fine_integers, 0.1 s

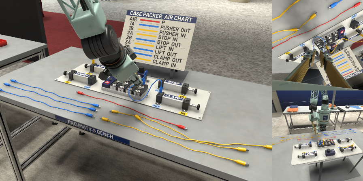R 900 -391 143, 74 -2 -68, 42 80 43, 21. Camera 128 -725 567, 80 34 -49, 41 -91 3
90031,-39054,14309,7501,22101,3035,2122

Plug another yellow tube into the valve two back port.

88562,-39930,14109,9248,21805,4129,2122
